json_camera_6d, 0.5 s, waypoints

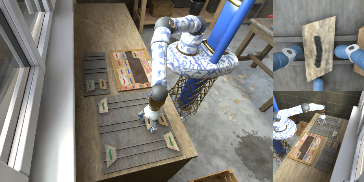R 71 170 876, -10 64 76, 95 29 -12, 60, tips 0 -36 147, 31 18 147, -37 22 147. Base. Camera 781, 10 -65 -76
{"arm": {"position": [0.071, 0.170, 0.876], "rotation": [0.296, -0.709, 0.640, 0.950, 0.290, -0.118], "gripper": 0.060, "thumb": [0.000, -0.036, 0.147], "index": [0.031, 0.018, 0.147], "middle": [-0.037, 0.022, 0.147]}, "base": [0.000, 0.000, 0.000]}

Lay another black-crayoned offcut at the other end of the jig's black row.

{"arm": {"position": [0.071, 0.170, 0.876], "rotation": [0.296, -0.709, 0.641, 0.950, 0.290, -0.118], "gripper": 0.056, "thumb": [0.000, -0.032, 0.147], "index": [0.028, 0.016, 0.147], "middle": [-0.037, 0.022, 0.147]}, "base": [0.000, 0.000, 0.000]}
